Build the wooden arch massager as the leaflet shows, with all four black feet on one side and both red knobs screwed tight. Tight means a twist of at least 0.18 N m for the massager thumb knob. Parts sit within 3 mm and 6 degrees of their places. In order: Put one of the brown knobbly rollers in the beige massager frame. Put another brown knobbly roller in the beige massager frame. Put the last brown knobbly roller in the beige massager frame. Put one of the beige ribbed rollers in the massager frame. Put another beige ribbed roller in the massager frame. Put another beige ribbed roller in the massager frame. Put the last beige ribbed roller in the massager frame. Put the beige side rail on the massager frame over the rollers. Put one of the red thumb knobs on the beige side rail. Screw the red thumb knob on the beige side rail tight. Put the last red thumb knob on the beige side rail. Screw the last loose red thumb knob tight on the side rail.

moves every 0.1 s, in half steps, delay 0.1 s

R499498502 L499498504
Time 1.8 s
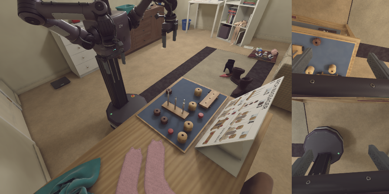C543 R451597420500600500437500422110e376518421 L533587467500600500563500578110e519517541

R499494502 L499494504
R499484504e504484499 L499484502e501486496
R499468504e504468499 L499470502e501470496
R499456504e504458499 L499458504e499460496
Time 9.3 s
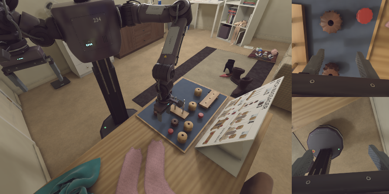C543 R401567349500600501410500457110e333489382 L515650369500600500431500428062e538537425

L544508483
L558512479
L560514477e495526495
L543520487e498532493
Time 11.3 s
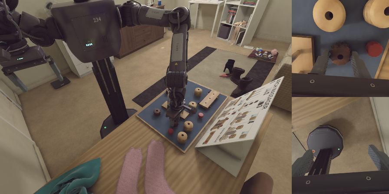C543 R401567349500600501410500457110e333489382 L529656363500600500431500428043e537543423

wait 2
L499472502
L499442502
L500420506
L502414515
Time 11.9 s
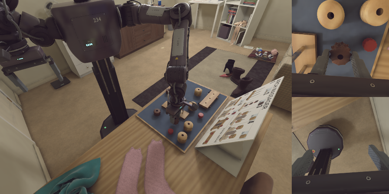C543 R402567349500600501410500457110e333489382 L530646363500600500431500428043e539537427

L504416530
L508422546
L510434561e524462563
L511444572
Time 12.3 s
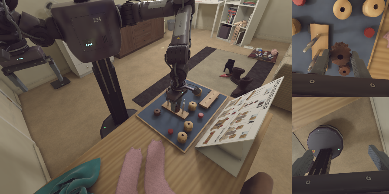C543 R401567349500600501410500457110e333489382 L531630370500600500431500428043e543530435

L511458578
L512472576
L509496557
L504516530
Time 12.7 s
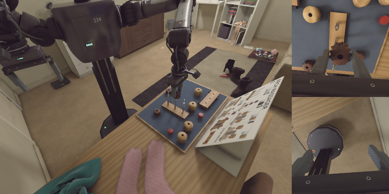C543 R402567349500600500410500457110e334489382 L534623387500600500431500428043e549527454

L501516511
L499506502
hold
hold
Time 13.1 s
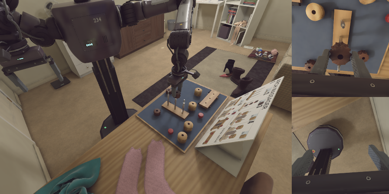C543 R402567349500600501410500457110e334489382 L534626388500600501431500428043e549528455

hold
hold
L498514501
L498530499
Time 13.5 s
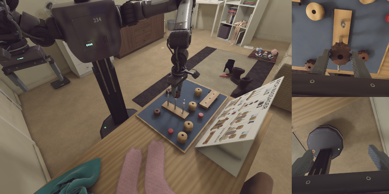C543 R402567349500600500410500457110e334489382 L534627389500600500431500428043e549528455

L499526502
L499512502498500499500
L498506501
L499506502
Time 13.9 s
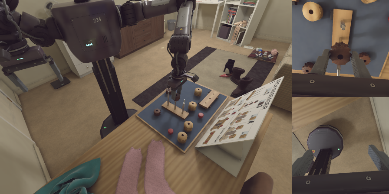C543 R402567349500600501410500457110e334489382 L534631388500600500431500428043e549530454

L499504502
hold
hold
hold
L499528502
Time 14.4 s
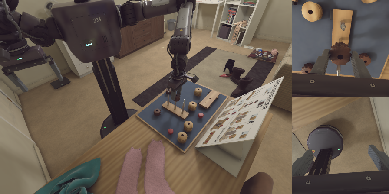C543 R402567349500600501410500457110e334489382 L534632388500600500431500428043e549530454

L498558501
L499570502e498538477
L500570500e499544481
L499562502e500546485
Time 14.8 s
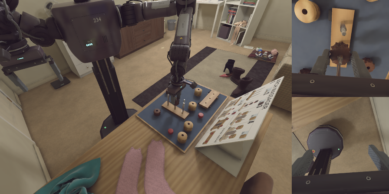C543 R402567349500600501410500457110e334488382 L534644388500600500431500428043e549537450

L499548502e497532489
L499526502e498520493
Le499504498
hold
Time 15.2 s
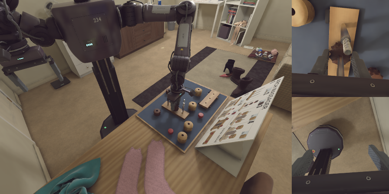C543 R402567349500600501410500457110e334489382 L534653389500600500431500428043e549542449

hold
L498500501500500500519
hold
hold
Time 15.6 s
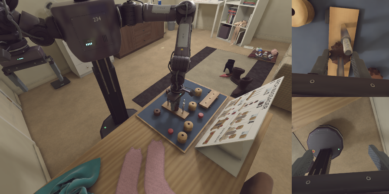C543 R402567349500600501410500457110e334488382 L534653388500600500431500428043e549542449

hold
hold
hold
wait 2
L499470502
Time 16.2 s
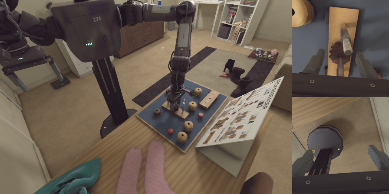C543 R402567349500600501410500457110e334488382 L534653388500600500431499428062e549542449

L498438501
L486418498
L471414500
L450422494
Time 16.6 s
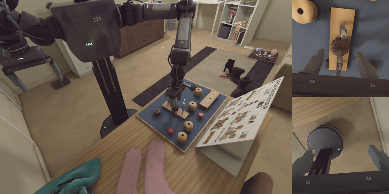C543 R402567349500600501410500457110e333488382 L533642388500600499431499428062e550538452

L430438491
L416460489e487478457
L410482487e484488446
L422520491e481510441
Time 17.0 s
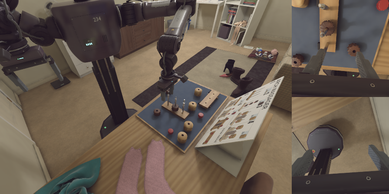C543 R402567349500600501410500457110e334489382 L516628386500600499431500428062e548532445

L441558494
L469580498
L489586501
L499572502
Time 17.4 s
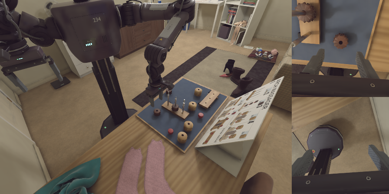C543 R401567349500600501410500457110e334488382 L506641384500600500431500428062e545540437

L501548502
L499522502
L499506502
hold
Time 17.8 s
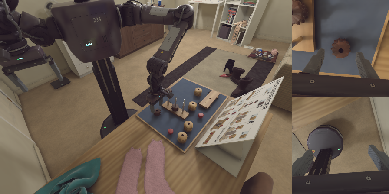C543 R402567349500600501410500457110e333488382 L506650384500600500431500428062e544543435

hold
L500516500
L500532500
L499536502
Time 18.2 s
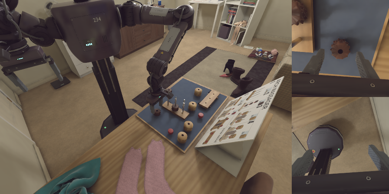C543 R401567349500600501410500457110e334488382 L506652384500600500431500428062e544544435

L499528502
L499514502
hold
hold
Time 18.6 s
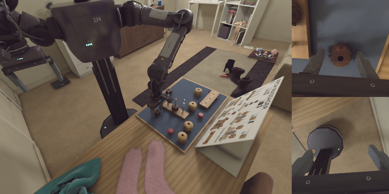C543 R402567349500600501410500457110e334488382 L506658384500600500431500428062e543547434

L499500502500500500460
L499500502500500500460e496492491
L499498502500500500460e498492493
Le499500498
